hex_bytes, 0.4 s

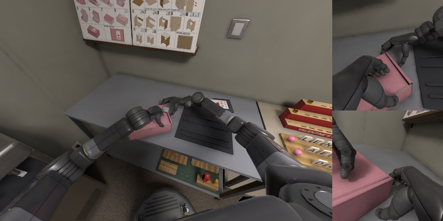R 7 538 508, -54 83 -14, -69 -34 64, 70, tips 15 4 124, 21 89 125, 4 89 125, -12 89 122, -28 92 108. L -20 484 383, 40 91 10, 10 7 -99, 59, tips 14 -9 125, 21 -84 126, 5 -84 126, -12 -87 122, -28 -86 109. Base. Head -12 44. Camera 1381, 1 73 68, 100 -1 0

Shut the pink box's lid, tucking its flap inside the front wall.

7B58187898008008006447FF8658007FF7968037FF79B8008007978007FF79980B8427F575E8008008007227FF7CA80080082D7FA7F483E8008018147F77FE840800800800800800800
